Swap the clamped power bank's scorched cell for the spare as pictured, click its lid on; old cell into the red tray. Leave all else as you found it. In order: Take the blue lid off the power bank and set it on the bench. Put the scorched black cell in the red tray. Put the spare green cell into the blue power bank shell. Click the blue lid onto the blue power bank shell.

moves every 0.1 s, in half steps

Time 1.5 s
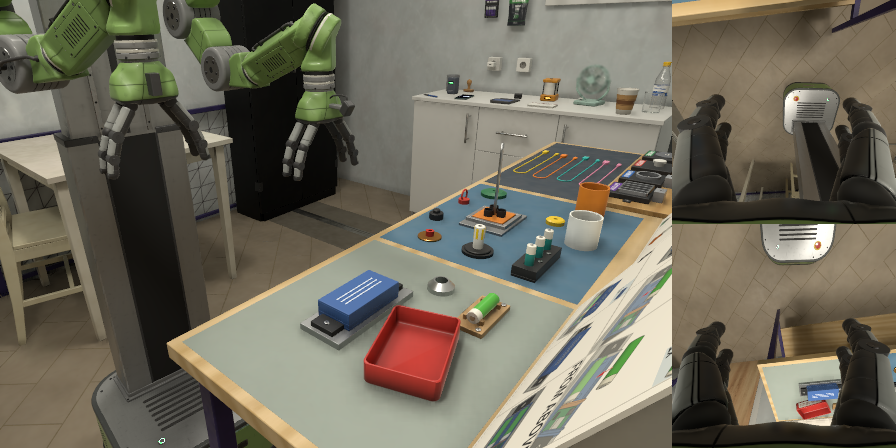C523 R428549432500600500576500565126t518426647i518574647m482574647r482426647e366514468 L493566481500600500424500435126t518574647i518426647m482426647r482574647e439523532

R499498502 L499498502
B503501498
B512502494
B524504488
B535507482
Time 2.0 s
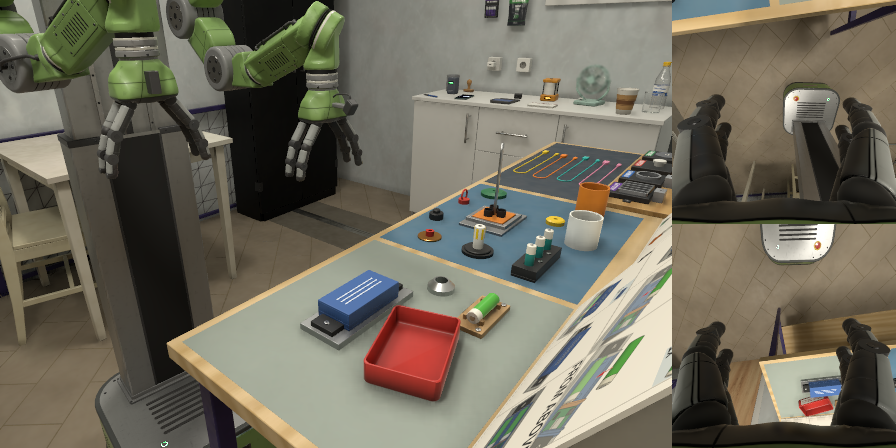C523 R430548428500600500577500563126t518426647i518574647m482574647r482426647e369513465 L496566476501600500423500437126t518574647i518426647m482426647r482574647e442523528

B544509476
B551509473
B556509471
B556510471
R494500501 L494498501 B553510471
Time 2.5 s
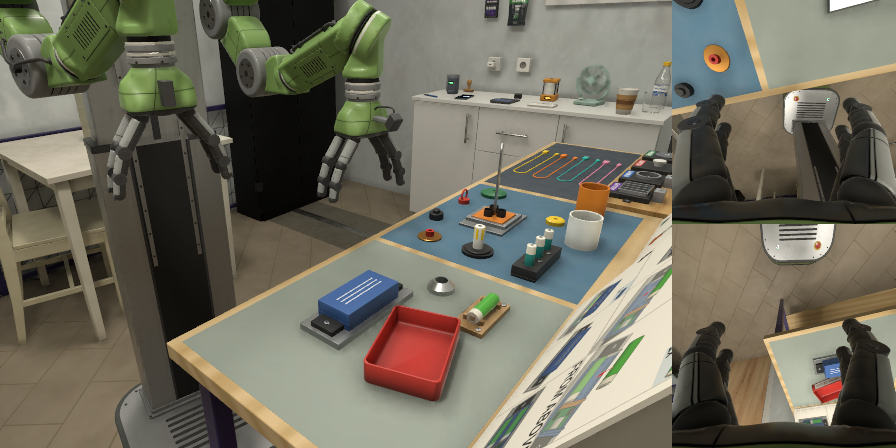C523 R443549405500600500583500555126t518426647i518574647m482574647r482426647e384513450 L513567446500600500417500445126t518574647i518426647m482426647r482574647e463523506

B547508474
B540507478
B531505484
B519504490
hold
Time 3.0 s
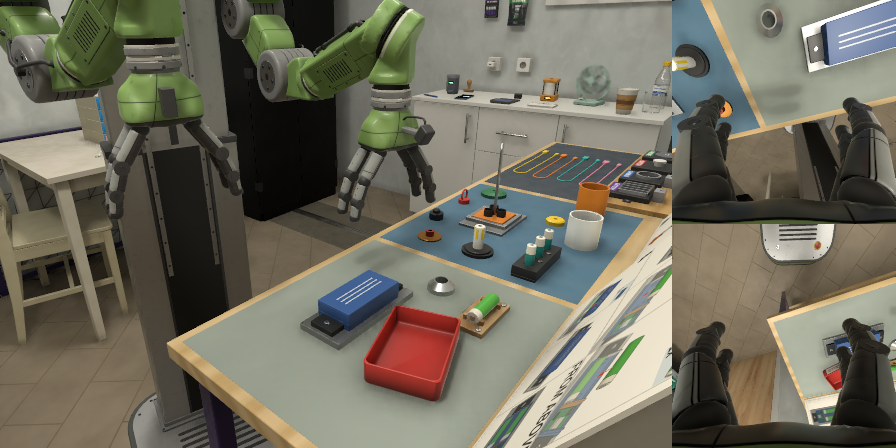C523 R449549391500600501586500550126t518426647i518574647m482574647r482426647e393513438 L521567427500600500414500450126t518574647i518426647m482426647r482574647e476523489

hold
hold
hold
hold
hold
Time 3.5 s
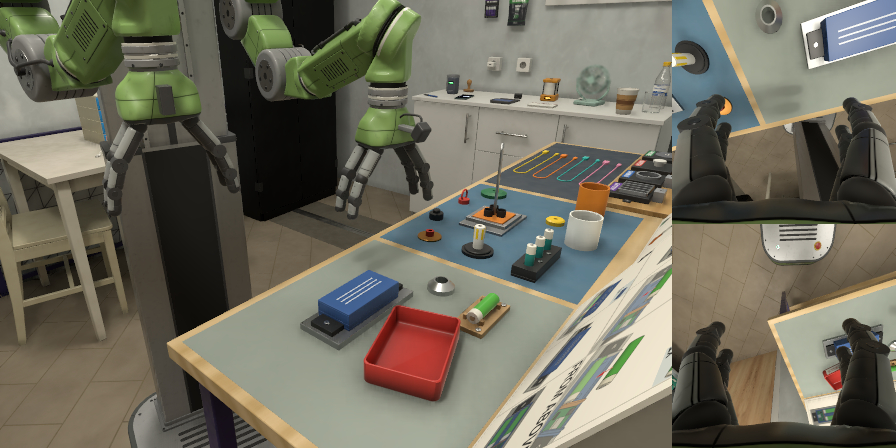C523 R448548392500600500586500550126t518426647i518574647m482574647r482426647e394514438 L520566428500600500414500450126t518574647i518426647m482426647r482574647e477523488

hold
hold
hold
hold
hold
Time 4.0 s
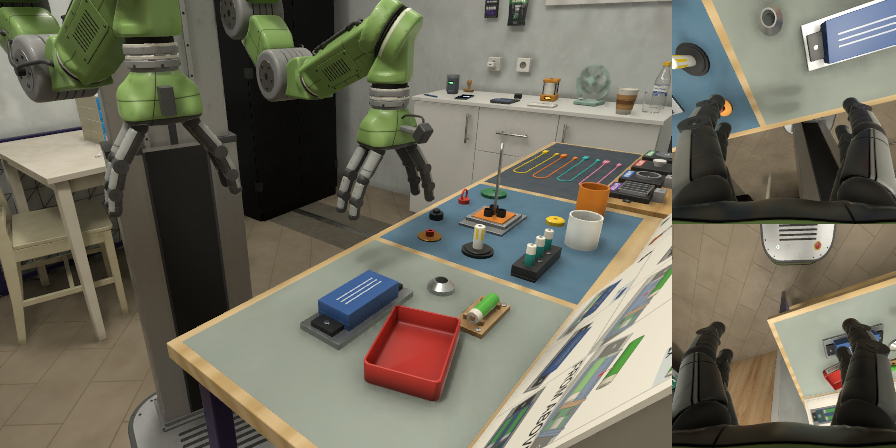C523 R448548392500600500586500550126t518426647i518574647m482574647r482426647e394514438 L520566428500600500414500450126t518574647i518426647m482426647r482574647e477523488

hold
hold
hold
hold
hold
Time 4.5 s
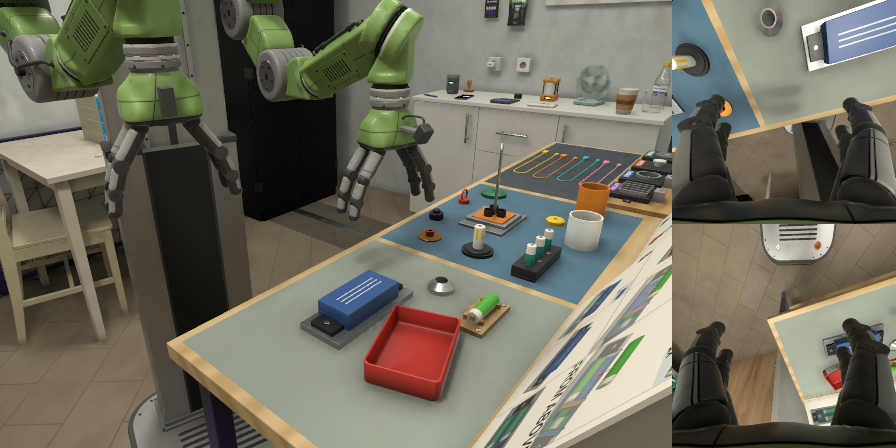C523 R448549391500600500586500550126t518426647i518574647m482574647r482426647e394514438 L521566428500600500414500450126t518574647i518426647m482426647r482574647e477523488

hold
hold
hold
R509504502500498500500 L507502500500510500500t500499500i500501500m500501500r500499500
R522512501500496500500 L514504501500520500500t500493500i500507500m500507500r500493500
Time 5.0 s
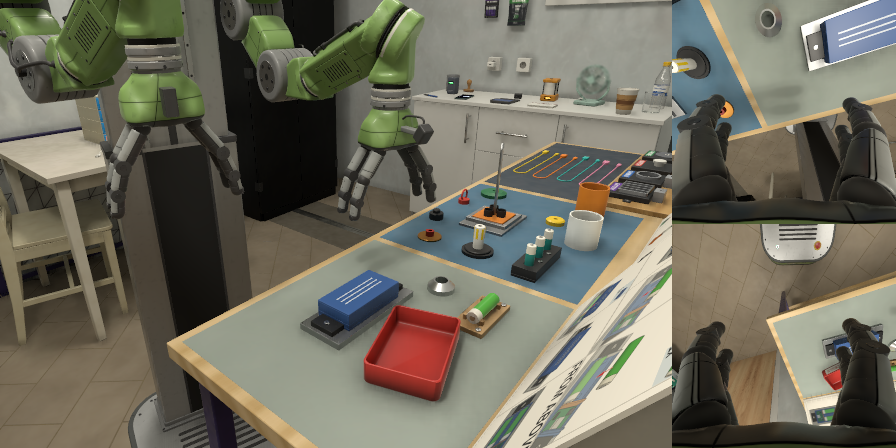C523 R450549392500600500586500551126t518426647i518574647m482574647r482426647e394514438 L522567428500600500411500454126t518573647i518427647m482427647r482573647e477523488

R543524503500494500500 L527506501500538500500t500488500i500512500m500512500r500488500
R563534503500492500500 L538510499500552500500t500489500i500512500m500512500r500488500
R580542503500488500500e548518476 L546512499500560500500t500491500i500511500m500511500r500489500
R589546502498486499500 L548512499500562500500t500494500i500511500m500511500r500489500
R593546503500486497500 L547512501500562500500t500495500i500511500m500511500r500489500
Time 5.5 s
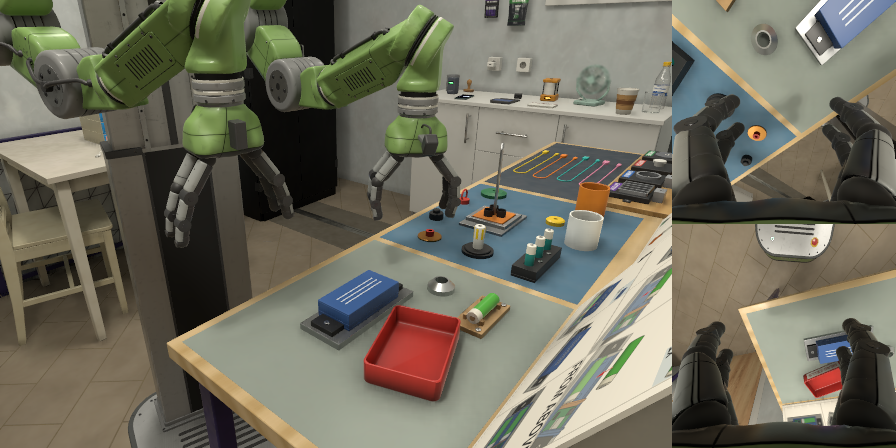C523 R468560392498600500581501559126t518426647i518574647m482574647r482426647e405518432 L532570427499600500400499500097t518558647i518445647m482445647r482555647e482527483

R593544503500488497500 L546510499498562499500t500495500i500510500m500510500r500490500
R592544504500488497500e564514478 L546510499498562499500t500493500i500504500m500504500r500496500e514508491
R592544504498486496500 L546510499498562499500t500492500i500504500m500504500r500496500
R593544503498486496500 L544510498501562498500t500500501i500503500m500503500r500497500
R593546503498486496500 L541510499501560498500t500494500i500517499m500517499r500483499
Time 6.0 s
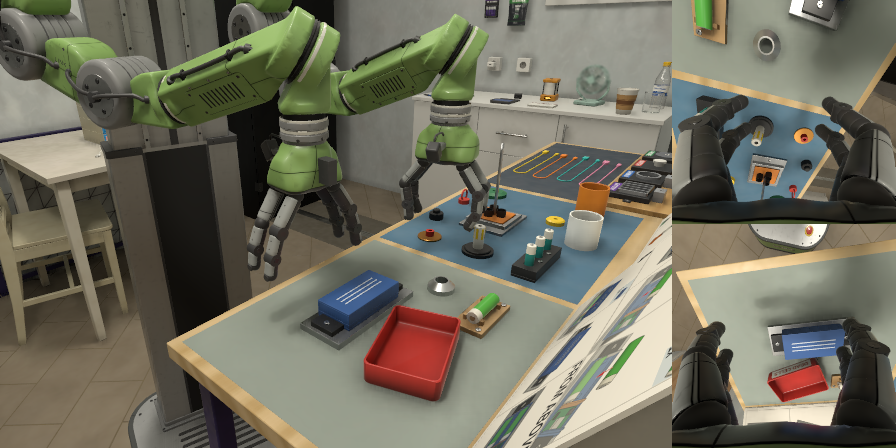C523 R493571392498600500573501568126t518426647i518574647m482574647r482426647e423521426 L544573427500600500415499553082t518551647i518453647m482453647r482547647e489528478

R583544503498488496500 L531508499500546500500t500499500i500501500m500501500r500499500
R570542503499490494500 L520504500498530499500i500501500m500501500r500499500
R549532502501492496500 L509500502498514499500t500499499i500493500m500493500r500507500
R529520502500494497500 Li500496500m500496500r500504500
hold
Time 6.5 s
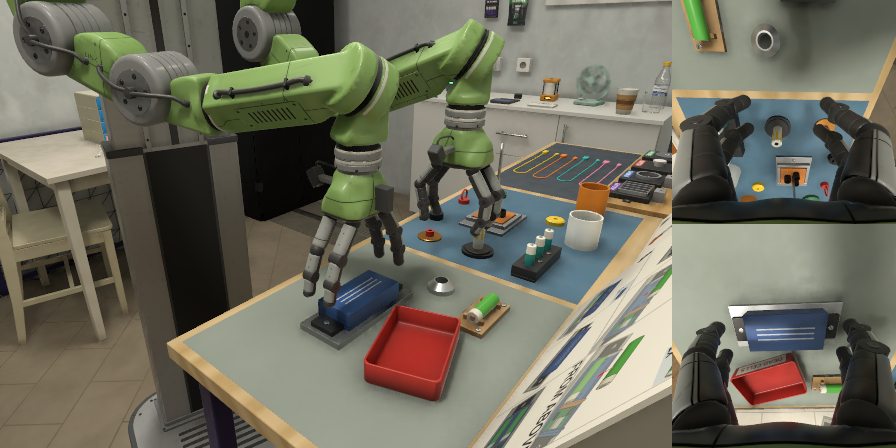C523 R507580393499600500568501573126t518426647i518574647m482574647r482426647e436520423 L549574427500600500427500568077t518547646i518454647m482454647r482546647e492530476

R502502501
hold
hold
R497498500
hold
hold
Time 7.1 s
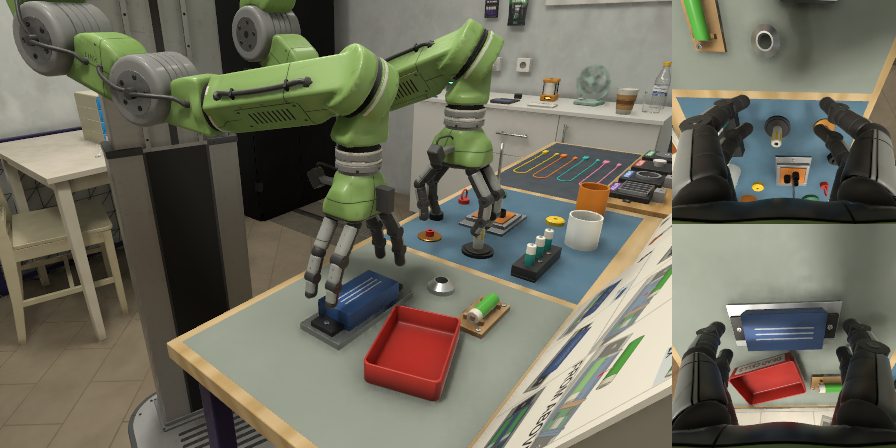C523 R507580393500600500568500573126t518426647i518574647m482574647r482426647e436520423 L549574427500600500426500568077t518547646i518454647m482454647r482546647e492530476

hold
hold
R496498499 L494496501
R494498501
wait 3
R498506499
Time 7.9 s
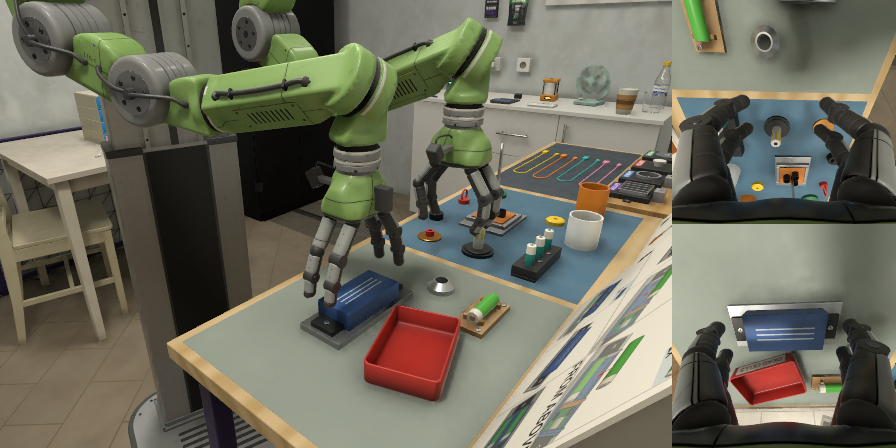C523 R507580393500600500568500573126t518426647i518574647m482574647r482426647e436520423 L548574427500600500426500568077t518547646i518454647m482454647r482546647e492530476

R500514500
R500524500501498498500
R500530500
R498528499
R497520500498500499500
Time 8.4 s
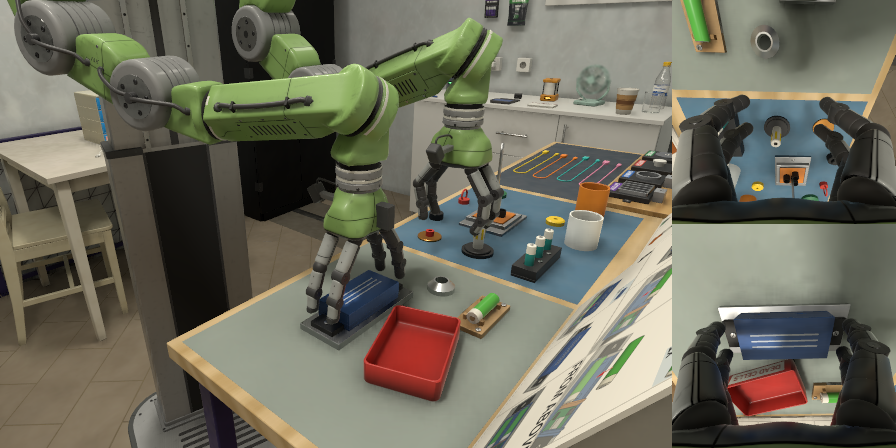C523 R508586392500600501567500574126t518426647i518574647m482574647r482426647e436522422 L548574427500600500426500568077t518547646i518454647m482454647r482546647e492530476

R496510502
hold
hold
hold
Rt500505500i500495500m500495500r500505500 Lt500494497i500505497m500505497r500495497
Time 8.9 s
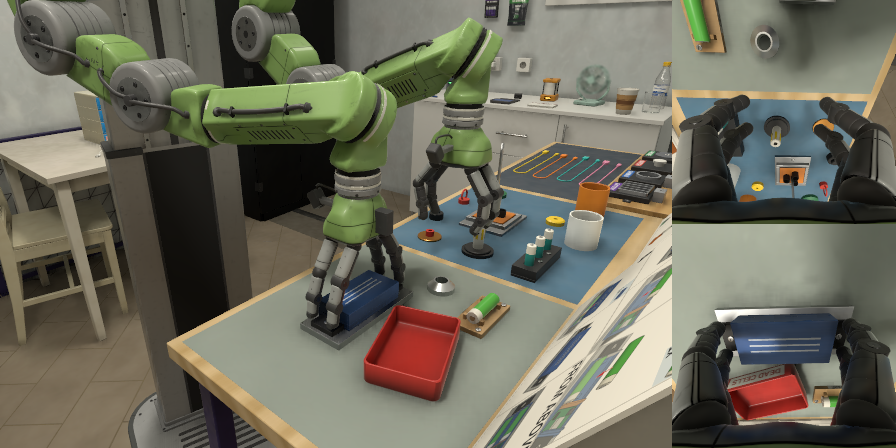C523 R507588393500600500567500574126t518426647i518574647m482574647r482426647e436522423 L548574427500600500426500568077t518547646i518454647m482454647r482546647e492530476

Rt500511500i500489500m500489500r500511500
Rt500512500i500489500m500489500r500512500 Lt500494495i500505495m500505495r500495495
Rt500510500i500489500m500489500r500511500 Lt500496498i500504499m500504499r500496499
Rt500507500i500495500m500496500r500504500 Lt500490499i500515498m500515498r500485498
Rt500501501i500494501m500494501r500506501 Lt500498498i500502498m500502498r500498498
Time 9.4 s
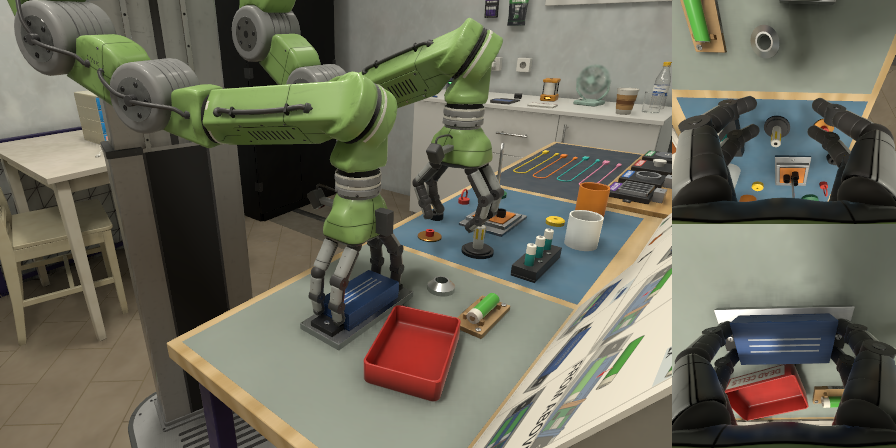C523 R507588393500600500567500574109t518438647i518563646m482563646r482438647e436522423 L548574427500600500426500568054t518536642i518466643m482466643r482534643e492530476

Rt500509503i500477503m500477503r500522502 Lt500493499i500510498m500510498r500490498
Rt500521503i500461501m500461501r500538500 Lt500489497i500516495m500516495r500484495
Rt500525502i500457499m500457499r500543498 Lt500502499i500496500m500496500r500504500
Lt500499500i500502499m500502499r500498499
Lt500511500i500486499m500486499r500514499
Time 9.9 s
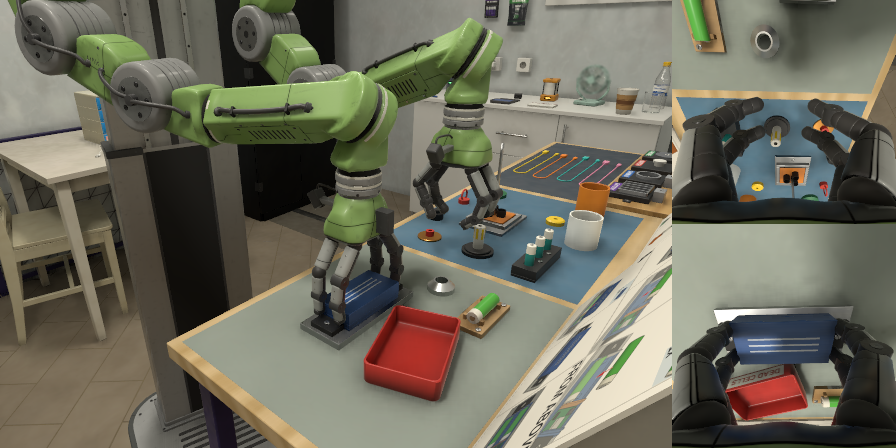C523 R508588393500600500567500574106t518439648i518560647m482560647r482439647e436522423 L548574427500600500426500568046t518532640i518470640m482470640r482530640e492530476

Lt500503501i500497499m500497499r500503499
Lt500497500i500506498m500506498r500495498
Lt500488498i500516496m500516496r500484496
Lt500490498i500513497m500513497r500487497
Lt500508500i500488501m500489501r500511501
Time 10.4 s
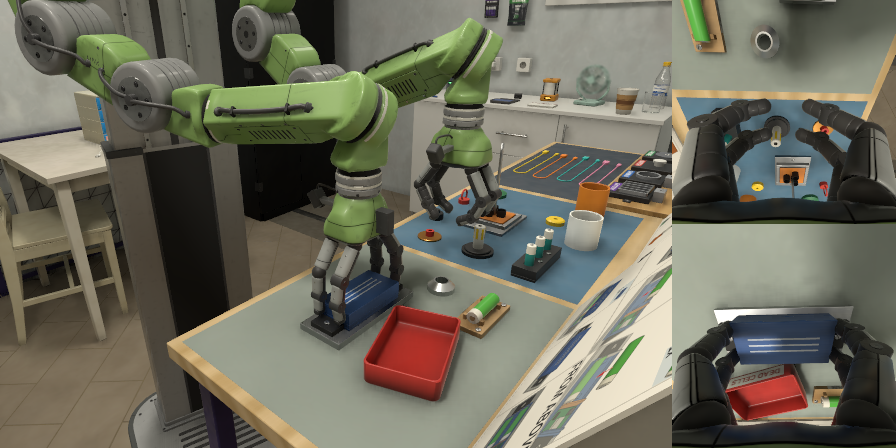C523 R508588393500600500567500574106t518439648i518561647m482560647r482439647e436522423 L548574427500600500426500568030t518526639i518479637m482479637r482521637e492530476

Lt500511501i500489495m500489495r500511495
Lt500510500i500484502m500484502r500516502
Lt500503497i500494498m500494498r500506498
R497492500 Lt500496492i500502495m500502495r500498495
R497484500 Lt500488492i500511494m500511494r500489494
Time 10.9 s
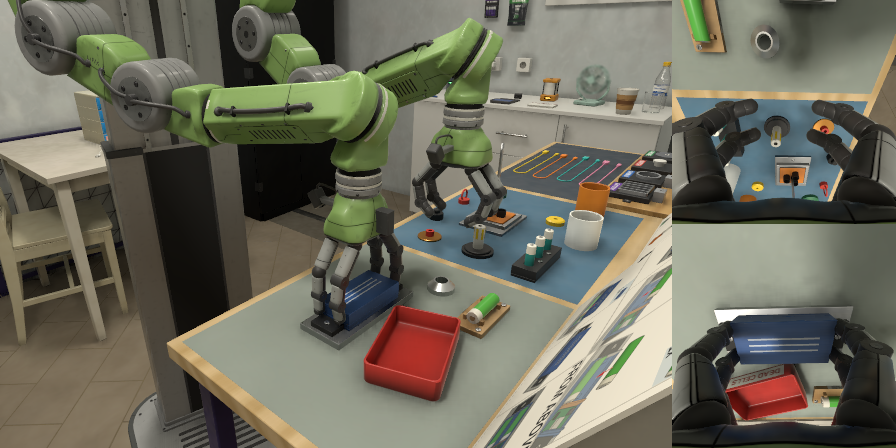C523 R508587393500600500568500574106t518439648i518560647m482560647r482439647e436522423 L548574427500600500426500568052t518535635i518467634m482467634r482533634e492530476

R498472499 Lt500487494i500511495m500511495r500489495
R496464499 L494498501i500510498m500510498r500490498
R488454496 L489500494i500506499m500506499r500494499
R480444487 L478502486i500505500m500505500r500495500
R457456467 L457506467t500496500i500505500m500505500r500495500
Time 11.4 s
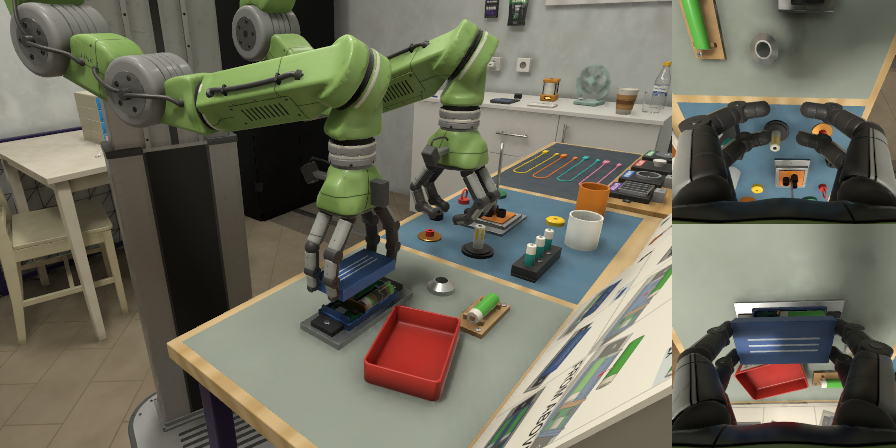C523 R505576391501600500567500574106t518439648i518560647m482560647r482439647e435520422 L546574424500600500426500568029t518523631i518479631m482479631r482521631e491530476

R433478446 L436508449t500497499i500501499m500501499r500499499
R416496436 L418510436t500493497i500507496m500507496r500493496
R411498432r500544499 L410510430t500498500i500502500m500501500r500498500
R412500434 L410508427t500499499i500504499m500504499r500496499
R415500433 L410506427t500495498i500510496m500510496r500490496
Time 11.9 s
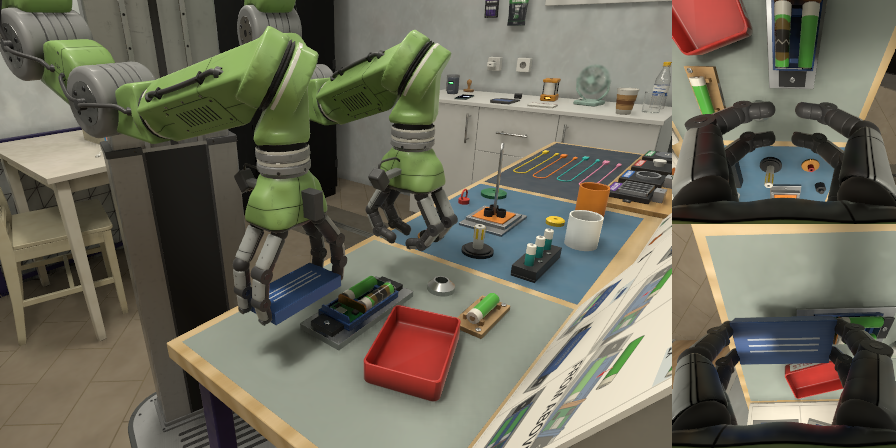C523 R484575374501600500567499574106t518439648i518560647m482560647r482439647e423523419 L525577407500600501426500568018t518518630i518484629m482484629r482516629e486529473

R422500438 L415510430t500501501i500500501m500500501r500500501e487500470
R428498446 L423516439t500500501i500497502m500497502r500503502e489504469
R445498461 L442518454e491504476
R462498474 L462514471t500500501e495502484
R481500488e496492495 L480508487e497502490
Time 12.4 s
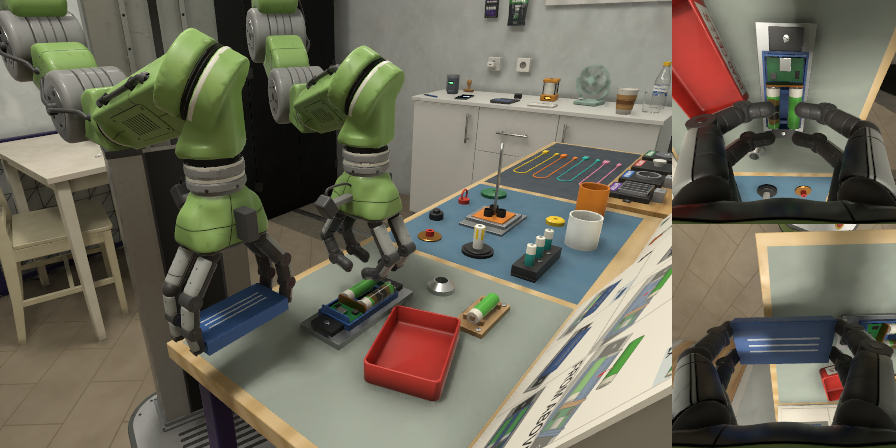C523 R470575363501600500567499574106t518439648i518560647m482560647r482439647e415524416 L509581394500600501426500568019t518518630i518483630m482483630r482517630e483529466

R494500498 Le500502497
R499498502
L500500503
hold
hold
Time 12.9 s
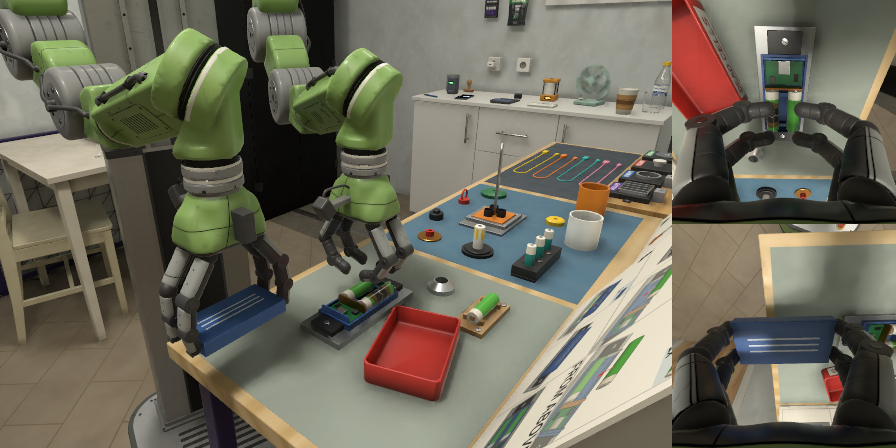C523 R470575362500600500567500574106t518439648i518560647m482560647r482439647e415523416 L509582394500600500426500568019t518517631i518483630m482483630r482517630e483530466

hold
hold
L499498502
R500498503 L500498503
hold
R500500503
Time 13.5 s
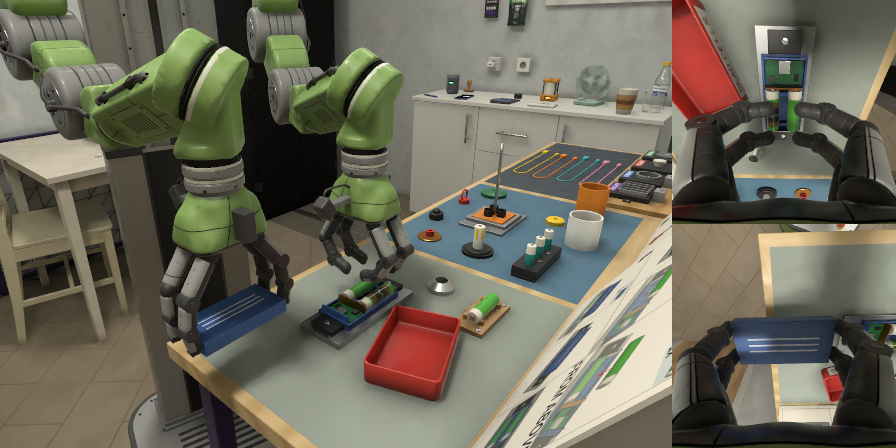C523 R470575362500600500567500574106t518439648i518560647m482560647r482439647e415523416 L509581394500600500426500568019t518517631i518483630m482483630r482517630e483530466

hold
hold
L502500491502496501500
R499498502 L505502476502490501500
L509506454502480504500
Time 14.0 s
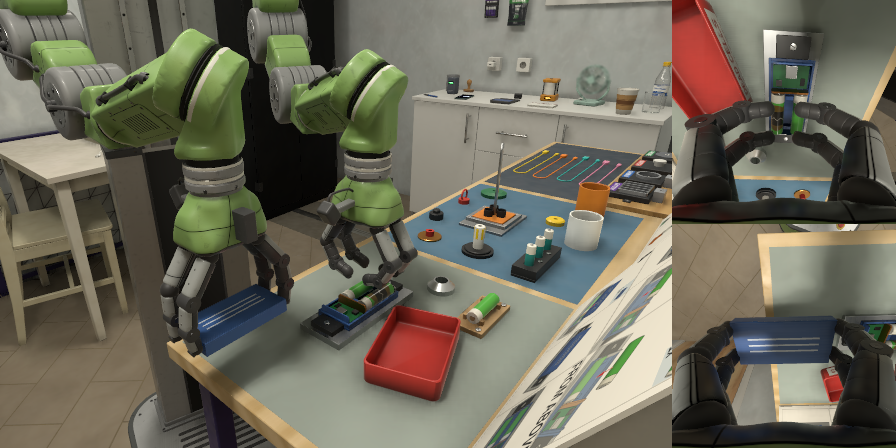C523 R470575363500600500567500574106t518439648i518560647m482560647r482439647e415523416 L510582391499600501423498564019t518517631i518483630m482483630r482517630e484529464

L512508434504472508500
L516508422504468508500
L518510420504468508500
L512520438504474505500
L507530460500482503500
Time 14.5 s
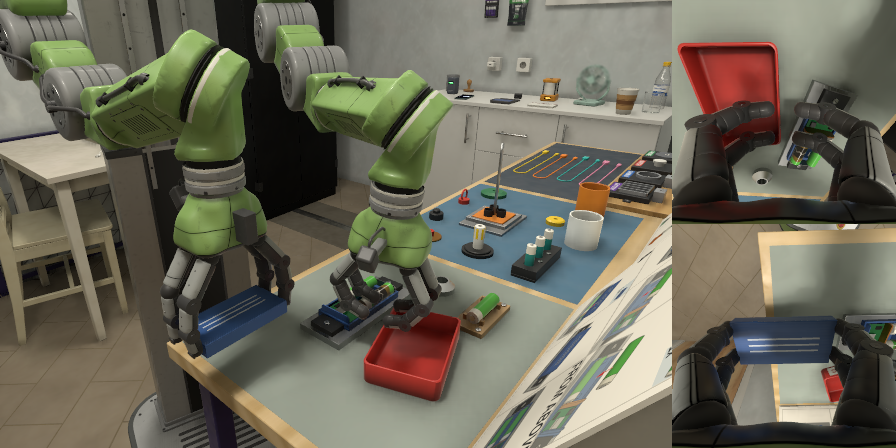C523 R470575362500600500567500574106t518439648i518560647m482560647r482439647e415523416 L514587373491599505410490543019t518517631i518483630m482483630r482517630e492520444

L502538484
L502538497
L507528498498500499500
L516514492
L520502487
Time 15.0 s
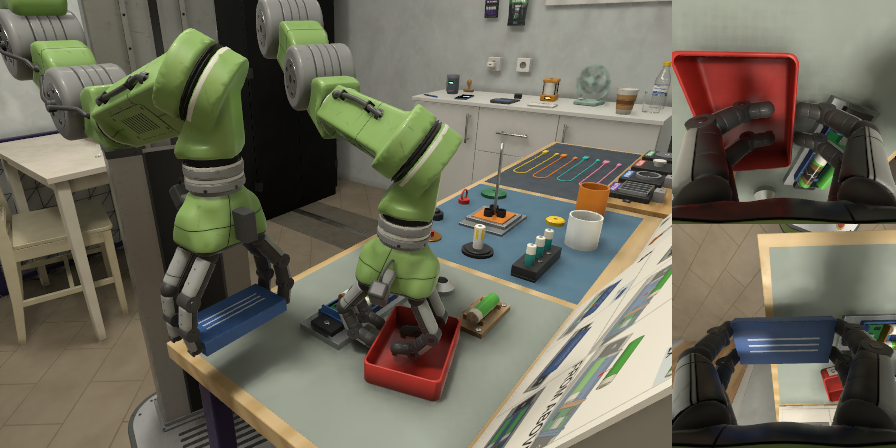C523 R470575363500600500567500574106t518439648i518560647m482560647r482439647e415523417 L516594370491599505409490541019t518517631i518483630m482483630r482517630e494519439

L521500489
L520498490
L516498492
L508498496
hold
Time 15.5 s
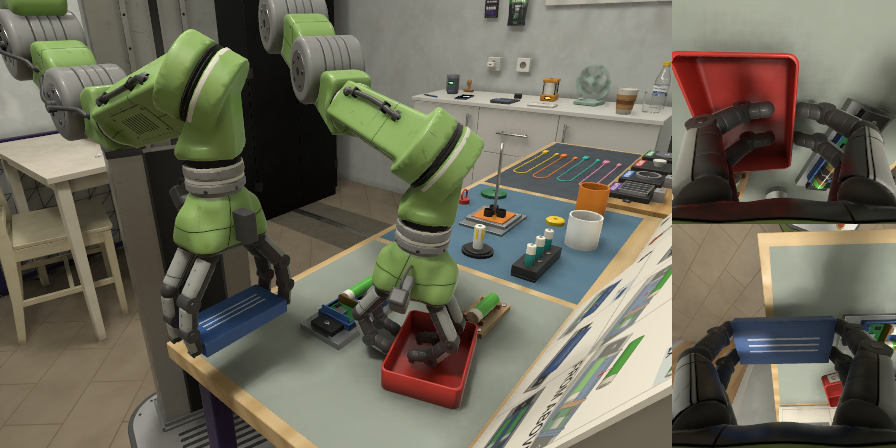C523 R470575363500600500567500574106t518439648i518560647m482560647r482439647e415523416 L520594368491599505409490541019t518517631i518483630m482483630r482517630e497516435

hold
L498484503
R499498502t500523502r500545498 L494468508
L487458523502506501500
L482458544502514504500
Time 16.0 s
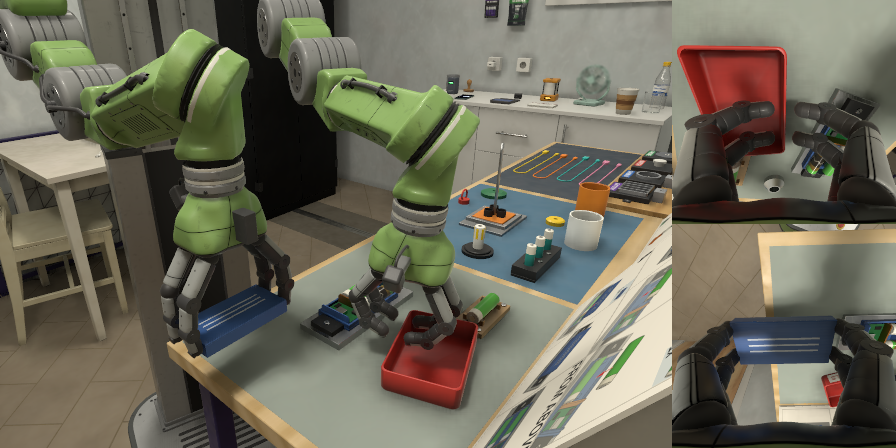C523 R470575362500600500567500574106t518439648i518560647m482560647r482439647e415523416 L519588371491599505410490543019t518517631i518483630m482483630r482517630e496517438

L480472570505526506500e487526548
L481488588508534509500e485534556
L482498597509536512500e486530558
L484504588507532510500
L489520557507522508500
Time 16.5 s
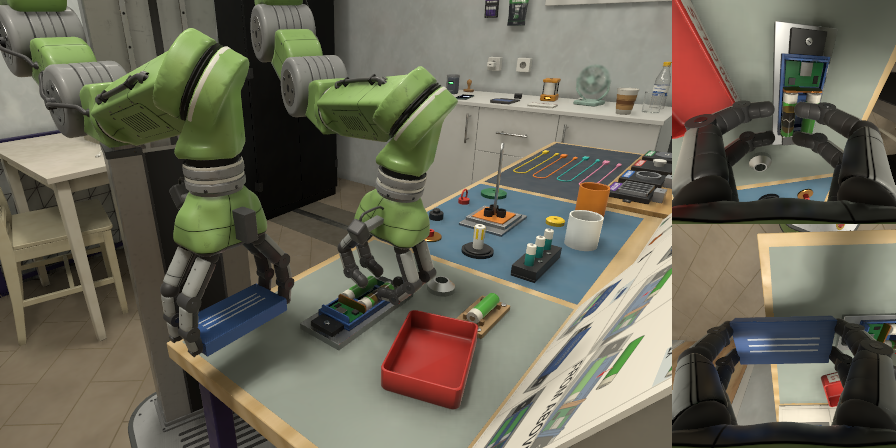C523 R470575363500600500567500574106t518439648i518560647m482560647r482439647e415522416 L514586392486598512426482565019t518517631i518483630m482483630r482517630e491524454

L495534526505510504500
L498534506
L499528502
L499516502
hold
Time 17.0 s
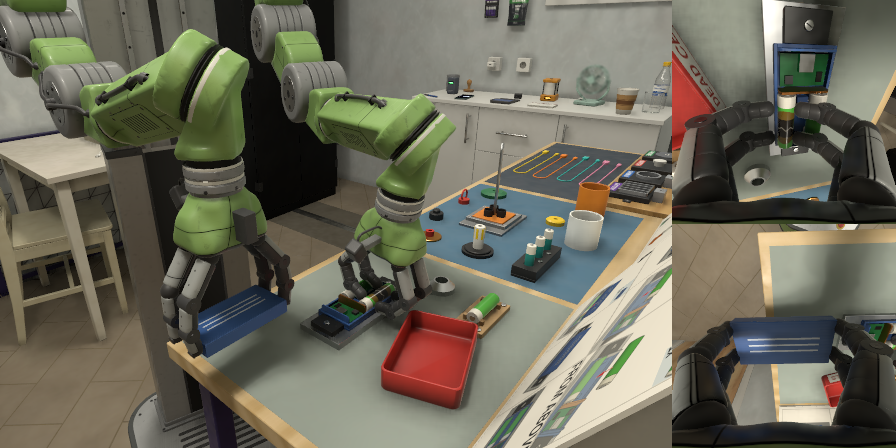C523 R470575362500600500567500574106t518439648i518560647m482560647r482439647e415522416 L514592393486598514428480566019t518517630i518483630m482483630r482518630e491526455

Lt500501500
hold
hold
Lt500495500i500505500m500505500r500496500
Lt500495501
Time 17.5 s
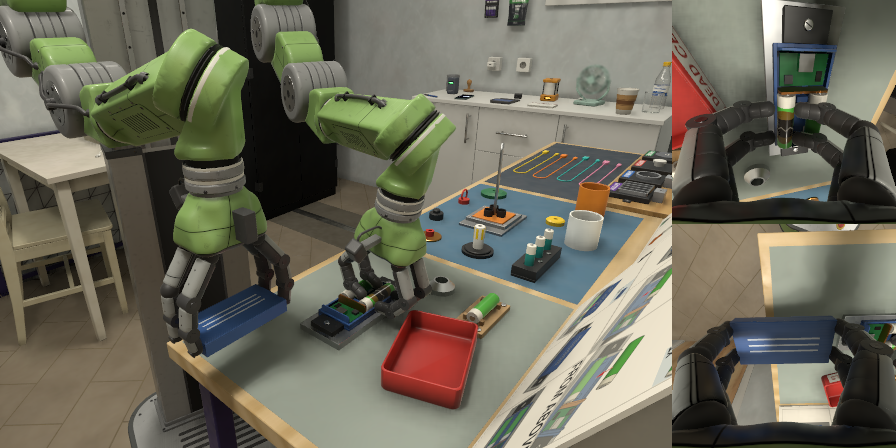C523 R470575363500600500567500574106t518439648i518560647m482560647r482439647e415522416 L514592393486598514428480566016t518516630i518484630m482484630r482516630e491526455

Lt500499501r500498500
Lt500499499i500504498m500504498r500497498
Lt500494495i500512493m500511493r500489494
Lt500488492i500518488m500518488r500482489
L498500503t500487492i500520487m500520487r500480488
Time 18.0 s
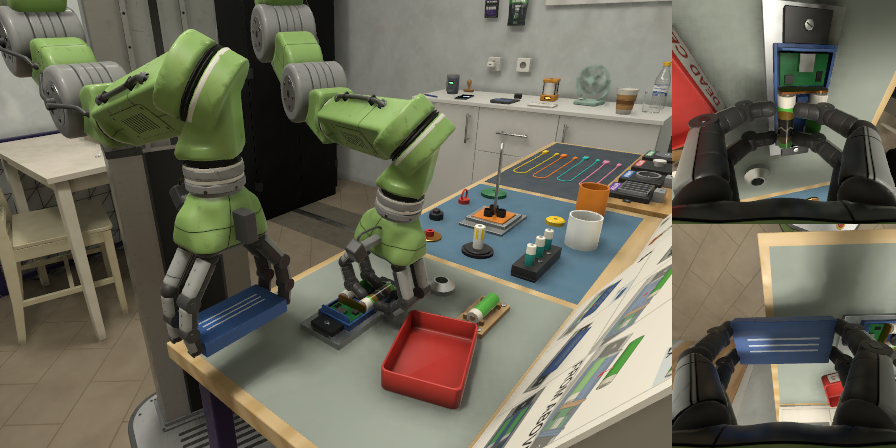C523 R470575363500600500567500574106t518439648i518560647m482560647r482439647e415522416 L514592393486598514428480566015t518516630i518485631m482485630r482516630e491526455

L498496503
L498492503
L498488503
L498480503t500488493i500521486m500521486
L499472502i500518489m500518489r500482489
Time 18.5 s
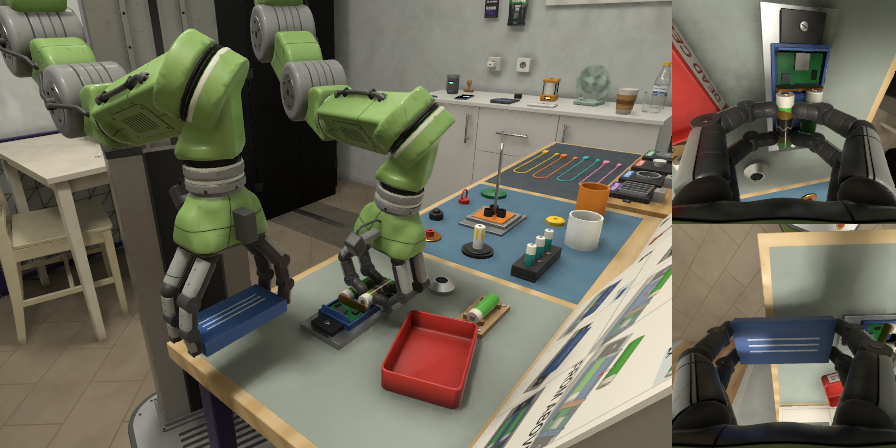C523 R470575363500600500567500574106t518439648i518560647m482560647r482439647e415522417 L514589393486598514428480566012t518515630i518486630m482486630r482515630e491526455

L503464492497512500500
L511456476492534501500
L519452462487554500500
L521454456486562499500
L522466451487566498500
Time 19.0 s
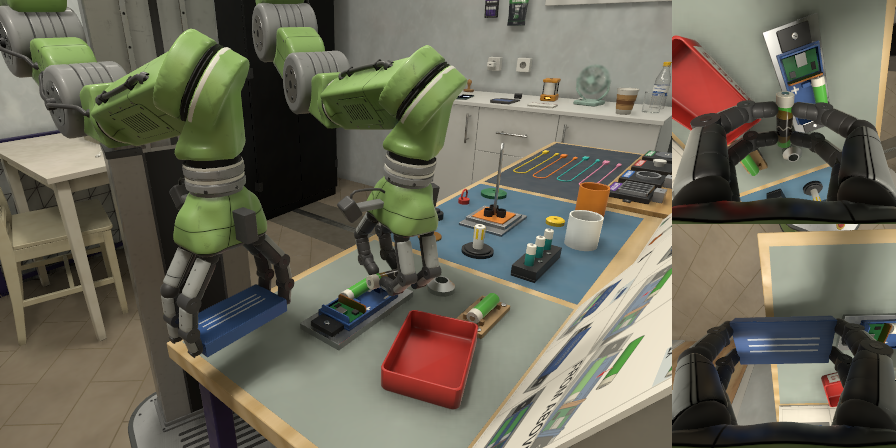C523 R470575363500600500567500574106t518439648i518560647m482560647r482439647e415522416 L518579385490599510458487590012t518515630i518486630m482486630r482515630e492522450

L525480447487566498500
L528494443487566498500
L528502443488566496500
L527512445489566494500e513492460
L524524448489566494500
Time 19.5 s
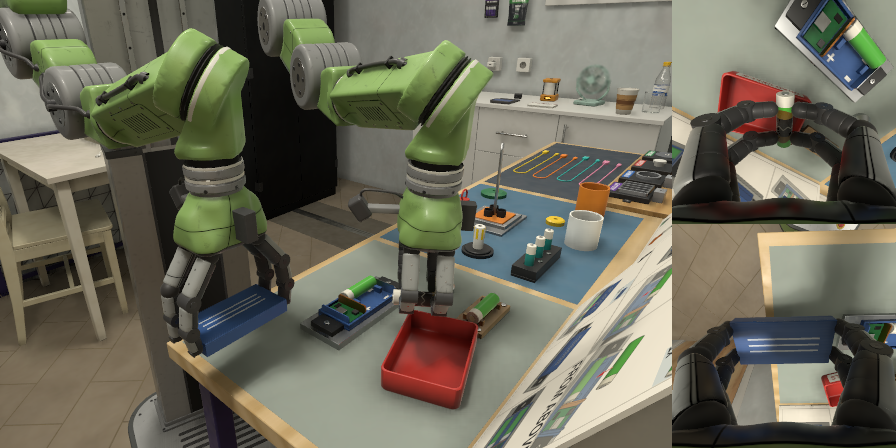C523 R470575363500600500567500574106t518439648i518560647m482560647r482439647e415523417 L526580370497600504516497599012t518515630i518486630m482486630r482515630e497519440

L520528457492558494500
Rt500522502r500546498 L515518471492542494500
L506510485494524495500
L501504496497510498500
hold
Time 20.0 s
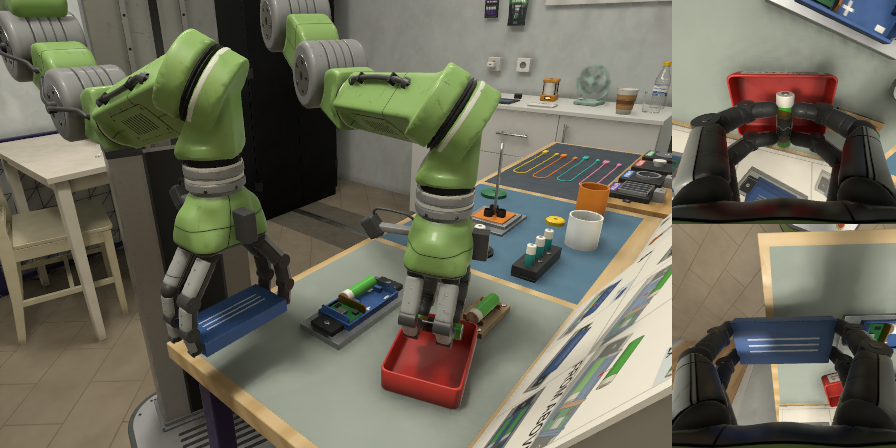C523 R470575363500600500567500574106t518439648i518560647m482560647r482439647e415524417 L529584364500600501542499591012t518515630i518486630m482486630r482515630e498517435

L499498502498500499500
hold
hold
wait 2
L499510502
L497526500499498502500
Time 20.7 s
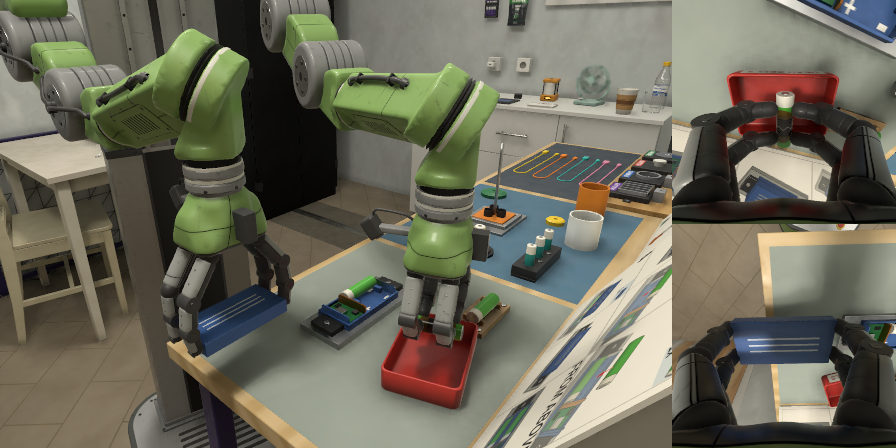C523 R470575363500600500567500574106t518439648i518560647m482560647r482439647e415523416 L529584364501600500542500591012t518515630i518486630m482486630r482515630e498518435

L496540499
L497544500
L498538503
L499526502
hold
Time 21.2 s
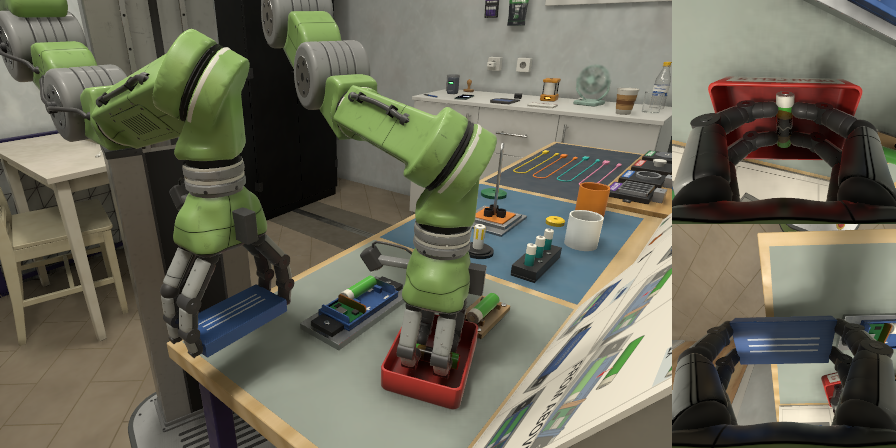C523 R470575362500600500567500574106t518439648i518560647m482560647r482439647e415523416 L528594363500600500541500591012t518515630i518486630m482486630r482515630e499518434

L498502503
hold
hold
Lt500494496i500510495m500510495r500490495
Lt500500501i500501500m500501500r500499500
L498500503t500501500i500499500m500499500r500501500
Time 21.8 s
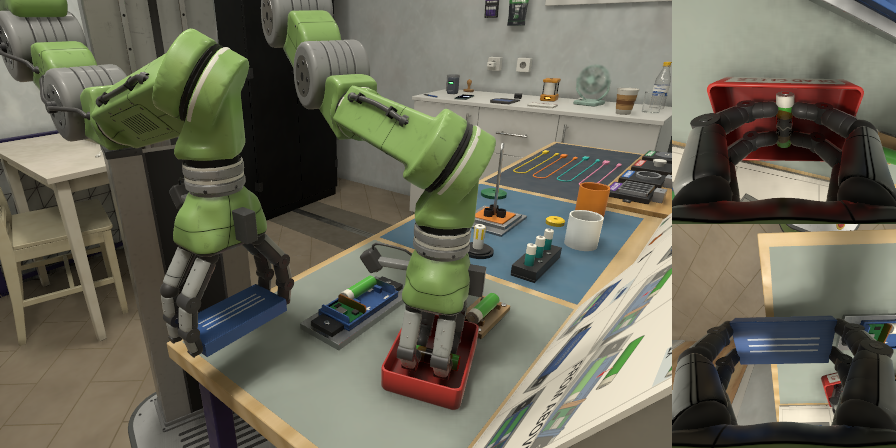C523 R470575363500600500567500574106t518439648i518560647m482560647r482439647e415523416 L528594363500600500541500591012t518515630i518486630m482486630r482515630e499518434

L498498503t500502500i500498500m500498500r500502500
L498488503t500503500i500497500m500497500r500503500
L499474504500498500500
L506456509500490500500i500498500m500498500r500501500
L511446518500476500500
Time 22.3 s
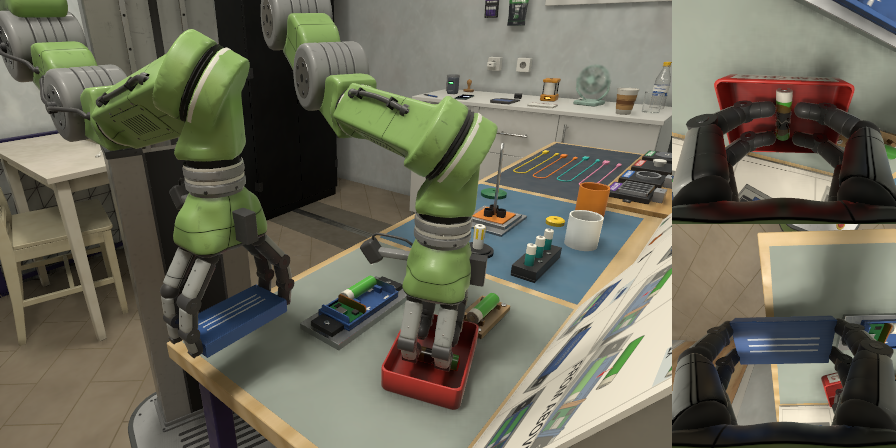C523 R470575362500600500567500574106t518439648i518560647m482560647r482439647e415524416 L529590364500600500538500592018t518518630i518483630m482483630r482518630e498518435

L519444527500460500500i500499500m500499500
L527450533502448501500
L534460538502440501500
L537470541502438501500
Re502498497 L538484546502438501500e514508521
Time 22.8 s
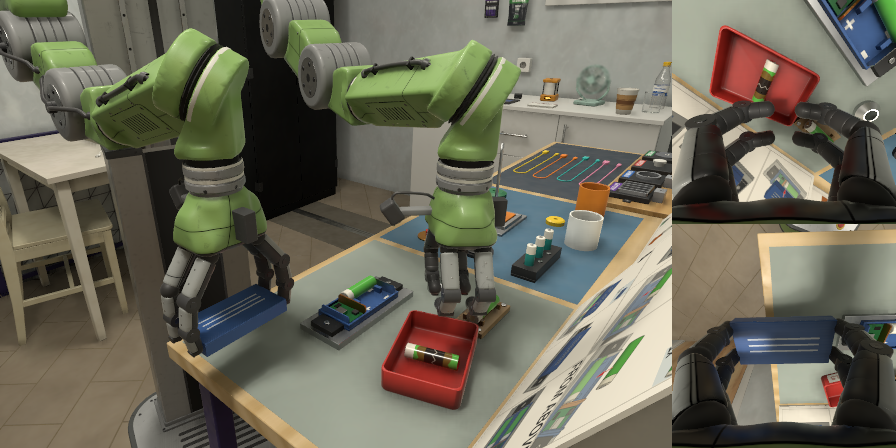C523 R470575363500600500567500574106t518439648i518560647m482560647r482439647e415523416 L536579372500600499494500600019t518518630i518482631m482483630r482518630e500519441

L539492547502438501500e515510524
Rt500521501 L539504547500440500500e515508524
L541510546501440498500e513506522
L536520545501442498500e513510520
L533524540500444500500e512512517
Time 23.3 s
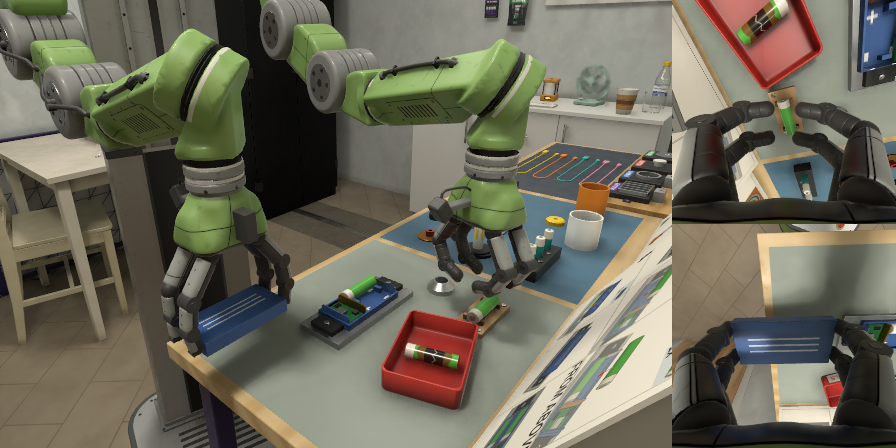C523 R470575363500600500567500574106t518439648i518560647m482560647r482439647e415523416 L547580383500600500443500582019t518518630i518482631m482482630r482518630e504522448

L525522529500456500500
L515516519500472500500
L506506509501488498500
hold
hold
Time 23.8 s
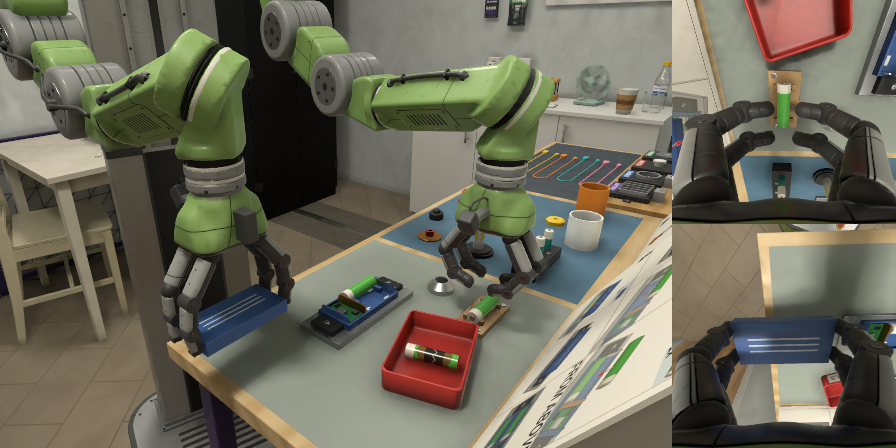C523 R470575363500600500567500574106t518439648i518560647m482560647r482439647e415523416 L551584388500600500426500567019t518518630i518482631m482482630r482518630e505523450

L499498502500500500500
L499498502
hold
hold
L497508500
L497520500
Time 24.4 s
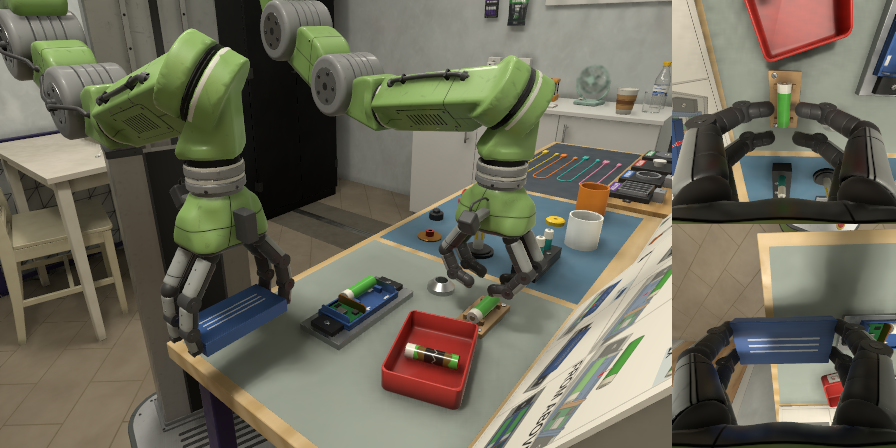C523 R470575363500600500567500574106t518439648i518560647m482560647r482439647e415523416 L551584387500600500426500567019t518518630i518482631m482482630r482518630e505523450

L496532499498502499500
L497538500
L496536502
L499524502
L497512500
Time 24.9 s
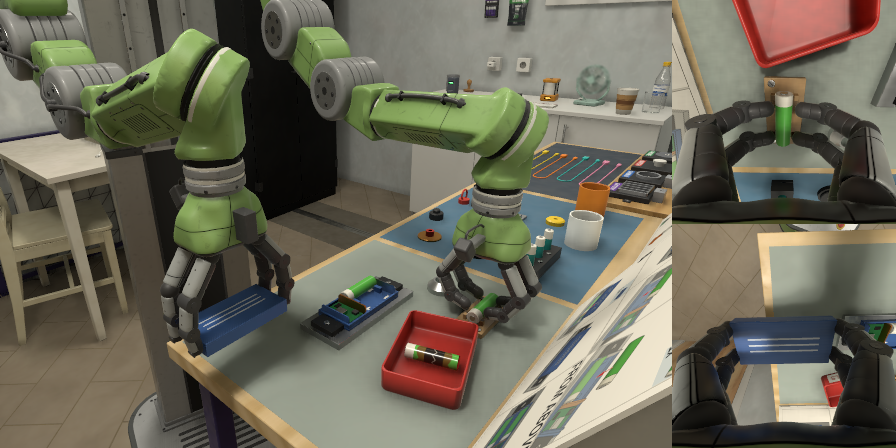C523 R470575363500600500567500574106t518439648i518560647m482560647r482439647e415523416 L551593387500600500427500568019t518518630i518482631m482482630r482518630e505525450

hold
hold
Lt500497501i500502501m500502501r500498501
Lt500495501i500504501m500504501r500496501
L499500502m500505500
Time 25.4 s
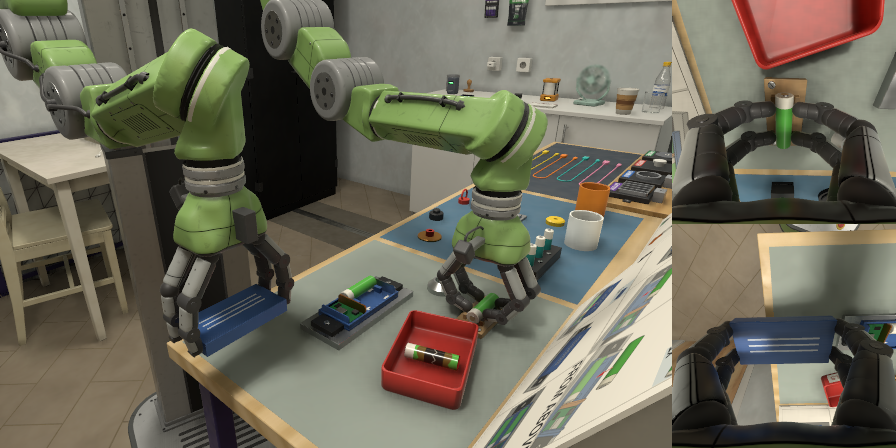C523 R470575363500600500567500574106t518439648i518560647m482560647r482439647e415523416 L550593387500600499427500568014t518515631i518485631m482484631r482515631e505525450

Lt500496500i500505500m500505500r500495500
Rr500547497 Lt500499499i500503498m500504498r500496498
Lt500494495i500511493m500511493r500489493
Lt500490493i500518489m500518488r500482488
Lt500488492i500519488m500520487r500480487
hold
L498496503
L499494502
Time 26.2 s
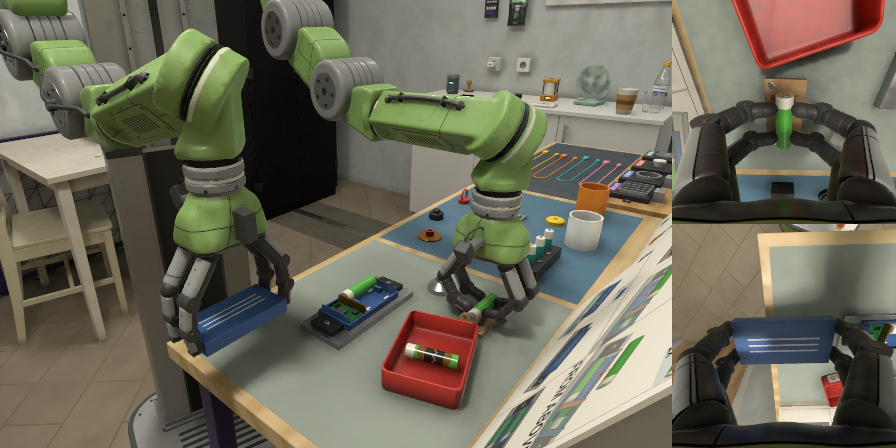C523 R470575363500600500567500574106t518439648i518560647m482560647r482439647e415523416 L550593387500600500427500568012t518514630i518486630m482486631r482514631e505525450

L499490502
L499484502
L496478502
L492468501
L472454504501500506500
